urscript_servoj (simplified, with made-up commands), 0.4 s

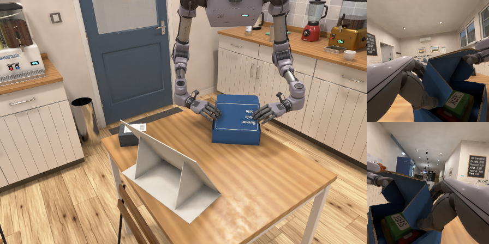R joints -21 10 100 98 -48 -66, 342 -99 134, 21 75 -63, 76 28 59, 51, tips 15 14 125, 23 80 126, 5 80 126, -14 80 122, -35 80 109. L joints -9 12 90 97 -65 -65, 367 104 134, 1 -78 -63, -66 47 -59, 52, tips 15 -13 125, 24 -81 125, 5 -79 125, -14 -79 121, -35 -80 109. Torso joints 643. Base. Camera 1537 -213 810, -86 -4 -51, -3 100 -4
right: servoj([-0.3712, 0.1824, 1.7470, 1.7190, -0.8396, -1.1601])
right: rq_move(119)
right: set_thumb([0.015, 0.014, 0.125])
right: set_index([0.023, 0.080, 0.126])
right: set_middle([0.005, 0.080, 0.126])
right: set_ring([-0.014, 0.080, 0.122])
right: set_little([-0.035, 0.080, 0.109])
left: servoj([-0.1586, 0.2176, 1.5653, 1.6968, -1.1294, -1.1393])
left: rq_move(117)
left: set_thumb([0.015, -0.013, 0.125])
left: set_index([0.024, -0.081, 0.125])
left: set_middle([0.005, -0.079, 0.125])
left: set_ring([-0.014, -0.079, 0.121])
left: set_little([-0.035, -0.080, 0.109])
set_torso([0.643])
set_base([0.000, 0.000, 0.0000])

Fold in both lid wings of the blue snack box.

right: servoj([-0.3934, 0.1667, 1.7503, 1.6457, -0.8523, -1.0472])
right: rq_move(123)
right: set_thumb([0.015, 0.014, 0.124])
right: set_index([0.023, 0.078, 0.126])
left: servoj([-0.1791, 0.2166, 1.5748, 1.6418, -1.1377, -1.0385])
left: rq_move(126)
left: set_thumb([0.016, -0.015, 0.125])
left: set_index([0.024, -0.078, 0.125])
left: set_middle([0.005, -0.078, 0.125])
set_base([0.000, 0.000, 0.0001])
